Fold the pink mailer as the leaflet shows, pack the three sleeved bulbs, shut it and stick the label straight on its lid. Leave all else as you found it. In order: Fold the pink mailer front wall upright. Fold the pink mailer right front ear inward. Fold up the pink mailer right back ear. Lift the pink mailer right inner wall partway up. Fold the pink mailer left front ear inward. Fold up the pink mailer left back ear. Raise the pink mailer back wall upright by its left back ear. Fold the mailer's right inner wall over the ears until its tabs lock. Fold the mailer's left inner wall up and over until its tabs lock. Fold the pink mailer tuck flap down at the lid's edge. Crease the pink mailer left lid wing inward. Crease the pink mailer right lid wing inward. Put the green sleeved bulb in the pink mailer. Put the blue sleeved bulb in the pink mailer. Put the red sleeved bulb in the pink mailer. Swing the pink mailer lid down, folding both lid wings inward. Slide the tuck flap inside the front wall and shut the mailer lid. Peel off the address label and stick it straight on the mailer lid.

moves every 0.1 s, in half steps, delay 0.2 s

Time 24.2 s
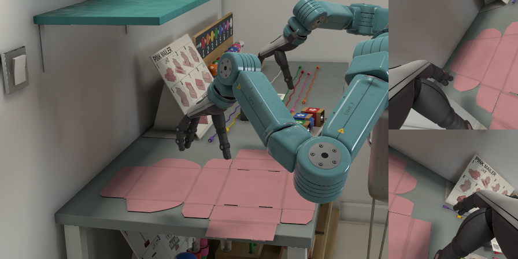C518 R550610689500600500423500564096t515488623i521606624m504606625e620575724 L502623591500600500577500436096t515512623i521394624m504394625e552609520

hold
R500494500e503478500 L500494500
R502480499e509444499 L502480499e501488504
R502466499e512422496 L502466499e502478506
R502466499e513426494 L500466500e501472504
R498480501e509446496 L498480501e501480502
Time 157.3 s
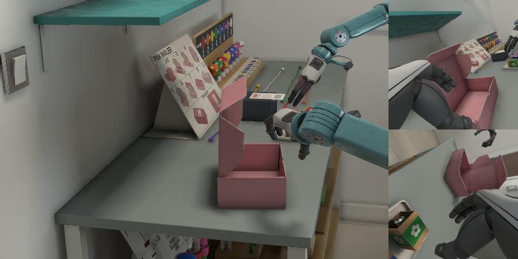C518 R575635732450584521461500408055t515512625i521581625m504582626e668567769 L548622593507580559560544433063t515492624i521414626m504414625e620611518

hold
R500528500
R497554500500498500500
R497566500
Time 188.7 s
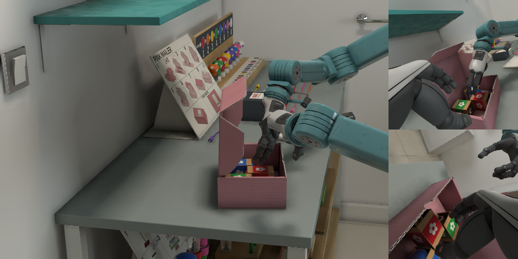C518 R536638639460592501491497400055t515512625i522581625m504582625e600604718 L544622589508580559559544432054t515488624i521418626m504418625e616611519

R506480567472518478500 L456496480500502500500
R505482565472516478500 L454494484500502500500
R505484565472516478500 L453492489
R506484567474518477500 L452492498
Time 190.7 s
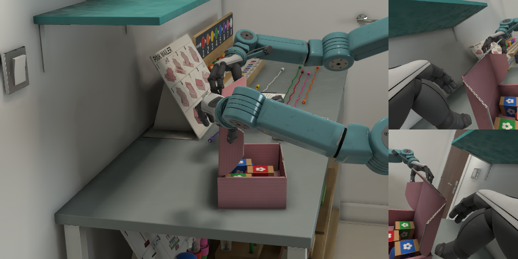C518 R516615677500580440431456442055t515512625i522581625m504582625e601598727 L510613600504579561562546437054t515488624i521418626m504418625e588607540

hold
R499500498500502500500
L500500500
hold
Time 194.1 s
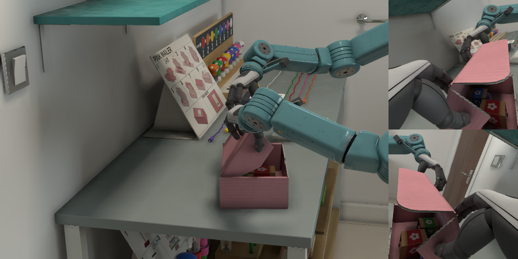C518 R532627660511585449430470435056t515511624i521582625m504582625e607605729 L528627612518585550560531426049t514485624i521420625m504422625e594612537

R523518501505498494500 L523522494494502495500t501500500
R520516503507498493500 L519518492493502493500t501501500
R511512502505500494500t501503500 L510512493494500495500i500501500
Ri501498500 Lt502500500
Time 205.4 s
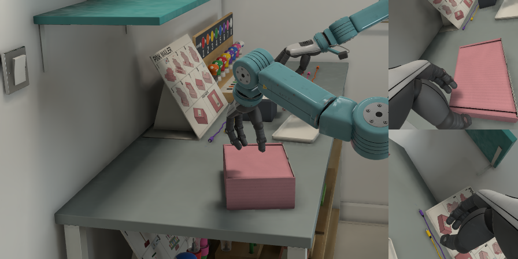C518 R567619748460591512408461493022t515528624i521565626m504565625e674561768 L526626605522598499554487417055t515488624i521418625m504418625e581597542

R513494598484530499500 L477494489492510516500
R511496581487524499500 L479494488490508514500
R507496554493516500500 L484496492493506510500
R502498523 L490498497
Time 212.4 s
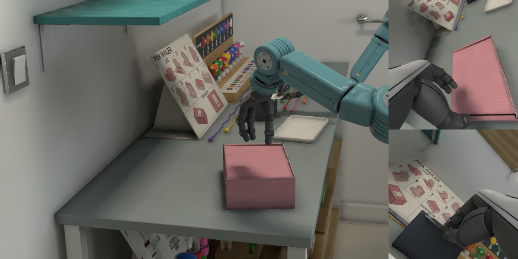C518 R570645789421557522445418515000t515540624i521552626m504553625e664582777 L533624611506599489549488414055t515488624i521418625m504418625e593595553

R506454498500500500500i499490495
R510438497i499492496 L502502499
R509428496 L501502502
R502428479 L500504503
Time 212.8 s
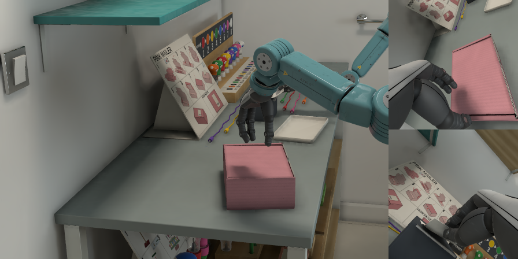C518 R571637789421558522444418515000t515540624i521549625m504553625e671577779 L533624611506599489549488414055t515488624i521418625m504418625e593595553

R496440449500498500500 L500504500
R489458422500496500500 L500506500
R480478403500494500500 L500506500
R475494395500494500500 L498506501
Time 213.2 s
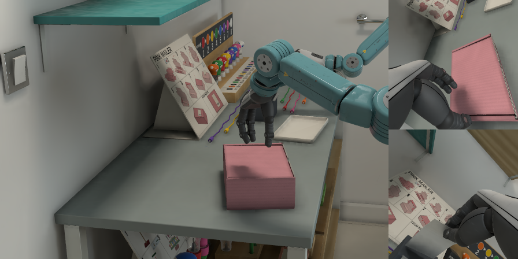C518 R570624779421558521444418514000t515540624i521549625m504553625e677573779 L533625611506599489549487414055t515488624i521418625m504418625e593595553

R474498394500494500500 L498504501
R475498393500494500500e442516495 L501504502
R475496393500494500500e435516492 L501506502
R475494393498494501500e430518488 L500506500
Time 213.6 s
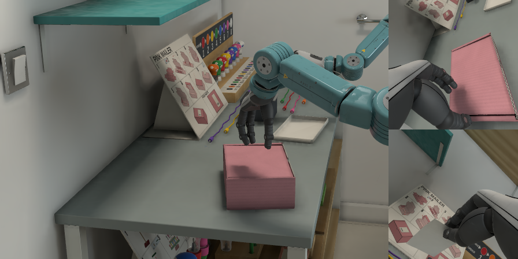C518 R565623757420558518443418512000t515540624i521549625m504553625e668576779 L533626612506599489549487414055t515488624i521418625m504418625e593596553

R476498394500494500500e424524480 L500506500
R476496394500494500500e424526476 L500504500
R475496393500494500500e421528468 L500504500
R475496393500494500500e419528462 L500506500
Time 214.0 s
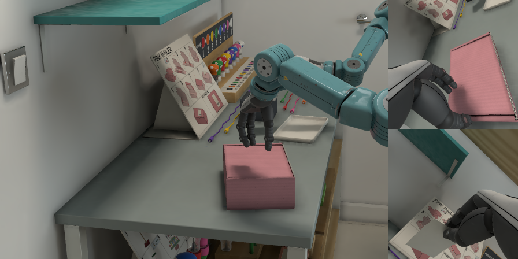C518 R560622734420558514443418510000t515540624i521549625m504553625e653581775 L533628612506599489549487414055t515488624i521418625m504418625e594597553

R475498393500494500500e419528455 L500506500
R476498394500494500500e420528446 L500506500
R476496394500494500500e423526440 L500506500
R476496394500494500500e426526434 L501506502
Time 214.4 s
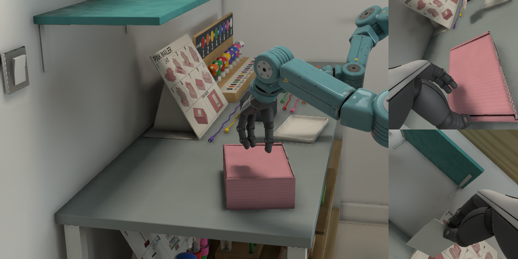C518 R554621711419558511443418507000t515540624i521549625m504553625e635587766 L533629612506599489549487414055t515488624i521418625m504418625e594597553

R475496393500494500500e430524429 L501504502
R475496393e436522423 L500504500
R476494394500496500500e442520418 L500504500
R478496393500494500500e448518417 L500504500
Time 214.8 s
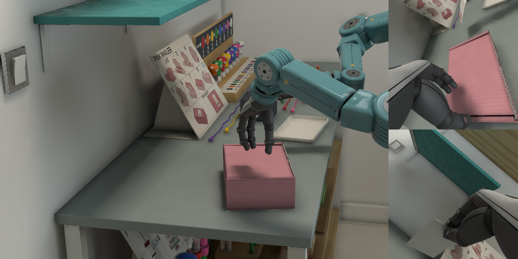C518 R549620688419558508443418505000t515540624i521549625m504553625e620592751 L533630612506599489549487414055t515488624i521418625m504418625e594597553

R478496393500494500500e454516415 L500504500
R475496393500494500500e460512413 L500504500
R475496393500494500500e468510410
R477496396498494501500e473508411 L500502500
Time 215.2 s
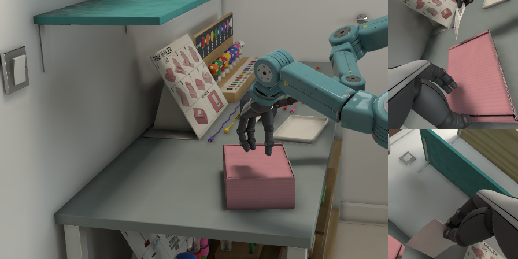C518 R544620665419558505442418503000t515540624i521549625m504553625e610595732 L533631612506599489549487414055t515488624i521418625m504418625e594598553

R478496400498494501500e479504412 L500502500
R481502418500494500500e487504426 L500504500
R486514446
R491518474 L501502502
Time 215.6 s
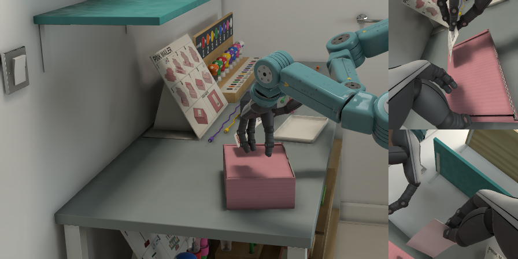C518 R539619644418557502443418501000t515540624i521549625m504553625e605597714 L533631612506599489549487414055t515488624i521418625m504418625e594598553

R496510491
hold
hold
hold
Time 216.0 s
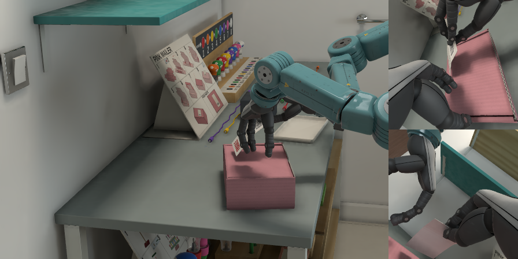C518 R538621640418557501443418501000t515540624i521549625m504553625e606598710 L533631612506599489549487414055t515488624i521418625m504418625e594598554

R498504501493506500500
R497508500484512499500
R498508497482516498500
R498508497484514499500
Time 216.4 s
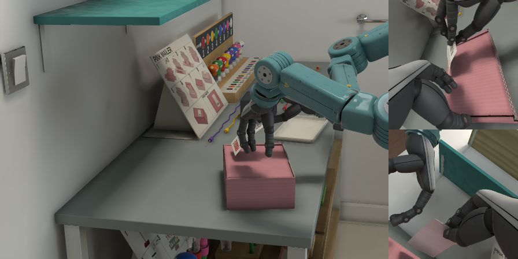C518 R538622640418558502442419507000t515540624i521549625m504553625e606600708 L533631612506599489549487414055t515488624i521418625m504418625e594598554

R499504498490508500500
R500502500496504501500
R500500500
hold
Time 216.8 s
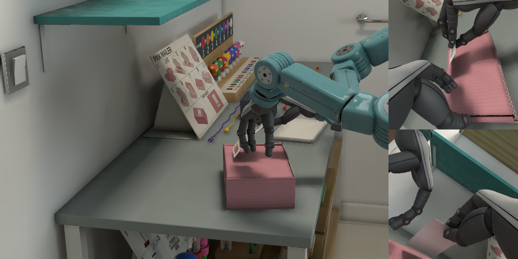C518 R537623640419558503443420518000t515540624i521549625m504553625e608602705 L533631612506599489549487414055t515488624i521418625m504418625e594598554

R500502500e506508501 L498502501
R504512499e513522501 L495504503
R507524500503500500500e519532499 L493506507
R510528500e522536499 L493506510
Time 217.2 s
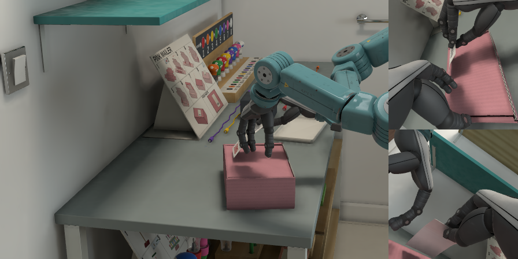C518 R538624640419558503443420518000t515540624i521549625m504553625e609604704 L533632612506599489549487414055t515488624i521418625m504418625e594598554

R513528501503500500500e524538500 L493506510
R514528500e526538499 L491506509
R514528500e526534499 L493506510
R516528498e522526499 L493508510
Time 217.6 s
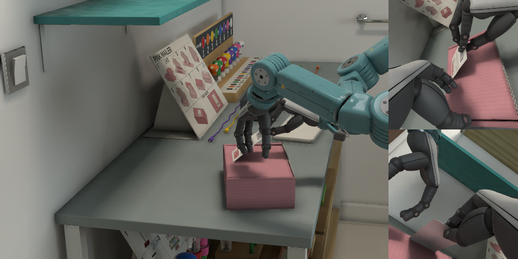C518 R540630640419558504443419517000t515540624i521549625m504553625e614612704 L531633614507599489549487414055t515488624i521418625m504418625e593598556

R517526500 L493508510
R516528501 L491508509
R513528501 L491506509
R512528499 L493506507
